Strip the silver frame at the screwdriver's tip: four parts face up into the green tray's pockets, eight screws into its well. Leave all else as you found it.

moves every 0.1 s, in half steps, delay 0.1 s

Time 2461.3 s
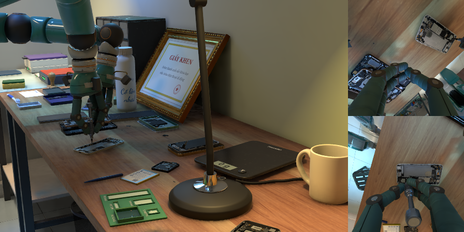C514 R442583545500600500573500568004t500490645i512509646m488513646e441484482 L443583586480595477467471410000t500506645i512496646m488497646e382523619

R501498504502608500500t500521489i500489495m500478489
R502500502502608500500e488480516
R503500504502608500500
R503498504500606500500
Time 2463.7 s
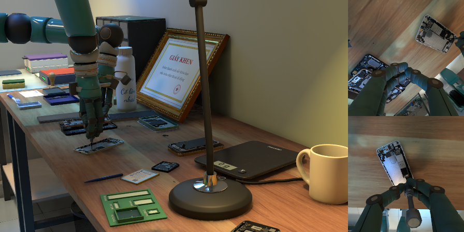C514 R443586546500600500553500415003t500491645i512509646m488513645e437479489 L442583586480595477467471410000t500506645i512496646m488497646e382523619

hold
hold
hold
hold
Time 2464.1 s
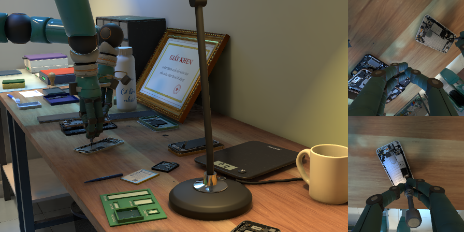C514 R443586546500600500553500415003t500491645i512509646m488513645e437479489 L442583586480595477467471410000t500506645i512496646m488497646e382523619

hold
R498502500500470500500
R498502500500440500500
R498504498498418500500
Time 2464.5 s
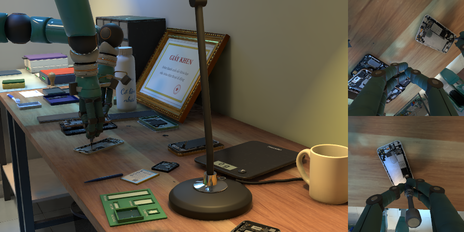C514 R442586546500600500564500423003t500491645i512509646m488513645e438480487 L442583586480595477467471410000t500506645i512496646m488497646e382523619

R498504498498404500500e510516488
R498504498500398500500
R497504496500398500500
R497504496498398500500e510518486
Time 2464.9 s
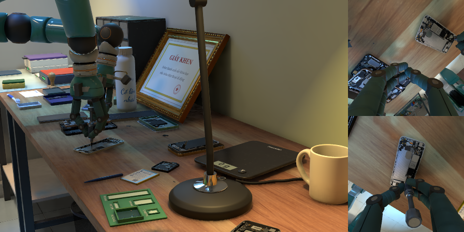C514 R442586546500600500596500473003t500491645i512509646m488513645e440483485 L443583586480595477467471410000t500506645i512496646m488497646e382522619

R499504496498396500500
R499504496500396500500e508516487
R499504494500404500500
R499504496500438500500
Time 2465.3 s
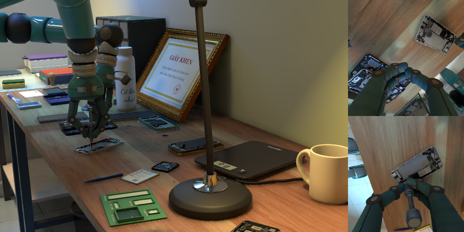C514 R442585545500600500585500553003t500491645i512509646m488513645e442487481 L442583586480595477467471410000t500506645i512496646m488497646e382523619

R502504498
hold
hold
hold
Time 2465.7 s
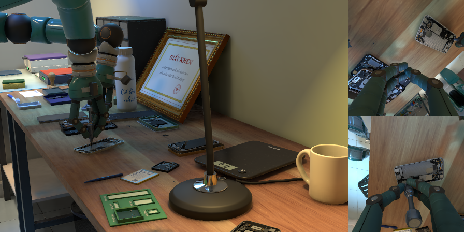C514 R442585545500600500574500568003t500491645i512509646m488513645e442488481 L442583586480595477467471410000t500506645i512496646m488497646e382523619

hold
hold
hold
hold
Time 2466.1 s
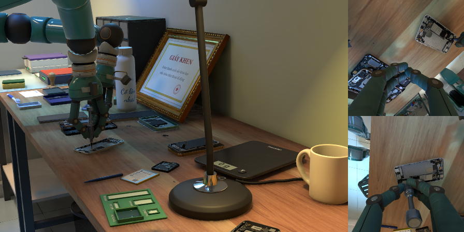C514 R442585545500600500574500568003t500491645i512509646m488513645e442488481 L442583586480595477467471410000t500506645i512496646m488497646e382523619

hold
hold
hold
hold
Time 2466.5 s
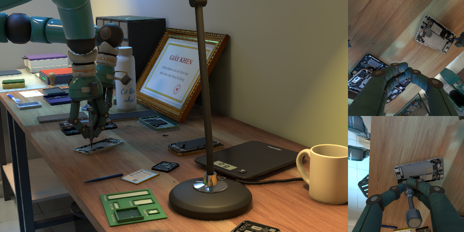C514 R442585545500600500574500568003t500491645i512509646m488513645e442488481 L442583586480595477467471410000t500506645i512496646m488497646e382523619

R500500498
R500496498
R500494500t500518491i500492497m500480491
R498496502t500514493i500495498m500483492
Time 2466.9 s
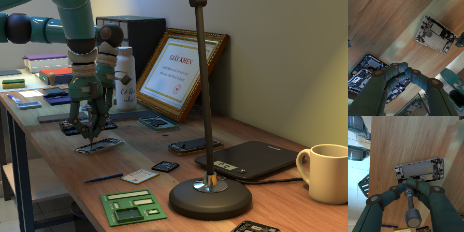C514 R442585544500600500574500568003t500491645i512509646m488513645e442487480 L443583586480595477467471410000t500506645i512496646m488497646e382523619

R500500502
R500504502
R500504500
R500504500
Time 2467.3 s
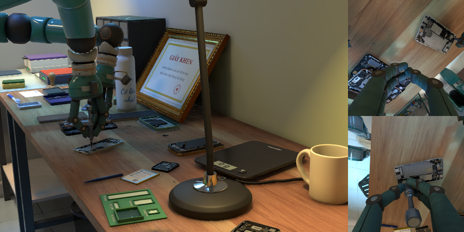C514 R442585545500600500574500568004t500490645i512509646m488513645e442487481 L443583586480595477467471410000t500506645i512496646m488497646e382523619

R500504500
R500504500
Rt500516493i500494498m500482492
Rt500518491i500492497m500480491
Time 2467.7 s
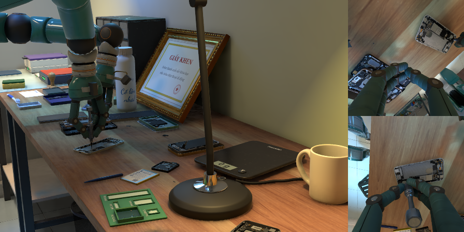C514 R442585545500600500574500568004t500490645i512509646m488513645e442488481 L442583586480595477467471410000t500506645i512496646m488497646e382523619

R500504498t500520489i500490496m500479490
Rt500521489m500478490
hold
hold
